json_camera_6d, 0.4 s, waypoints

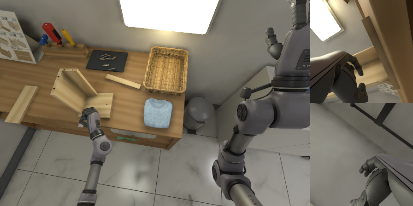R 286 -198 306, 5 -91 42, -14 -42 -90, 68, tips 14 5 124, 24 88 126, 5 88 125, -15 88 121, -37 89 109. L -380 57 709, -92 -32 24, -36 92 -14, 8, tips 15 -30 108, 22 -62 110, 5 -43 74, -11 -40 66, -27 -37 59. Base. Head 0 66. Camera 1528, 0 -41 -91
{"right": {"position": [0.286, -0.198, 0.306], "rotation": [-0.989, 0.009, 0.150, -0.140, -0.419, -0.897], "gripper": 0.068, "thumb": [0.014, 0.005, 0.124], "index": [0.024, 0.088, 0.126], "middle": [0.005, 0.088, 0.125], "ring": [-0.015, 0.088, 0.121], "little": [-0.037, 0.089, 0.109]}, "left": {"position": [-0.380, 0.057, 0.709], "rotation": [0.174, 0.216, 0.961, -0.364, 0.921, -0.142], "gripper": 0.008, "thumb": [0.015, -0.030, 0.108], "index": [0.022, -0.062, 0.110], "middle": [0.005, -0.043, 0.074], "ring": [-0.011, -0.040, 0.066], "little": [-0.027, -0.037, 0.059]}, "base": [0.000, 0.000, 0.000], "head": [0.000, 1.150]}

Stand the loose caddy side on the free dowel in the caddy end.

{"right": {"position": [0.286, -0.198, 0.306], "rotation": [-0.989, 0.009, 0.150, -0.140, -0.419, -0.897], "gripper": 0.069, "thumb": [0.014, 0.005, 0.124], "index": [0.024, 0.087, 0.125], "middle": [0.005, 0.089, 0.125], "ring": [-0.015, 0.088, 0.121], "little": [-0.037, 0.089, 0.110]}, "left": {"position": [-0.370, 0.046, 0.674], "rotation": [0.171, 0.214, 0.962, -0.364, 0.921, -0.140], "gripper": 0.007, "thumb": [0.015, -0.030, 0.108], "index": [0.022, -0.062, 0.110], "middle": [0.005, -0.043, 0.074], "ring": [-0.011, -0.040, 0.065], "little": [-0.027, -0.037, 0.059]}, "base": [0.000, 0.000, 0.000], "head": [-0.001, 1.150]}
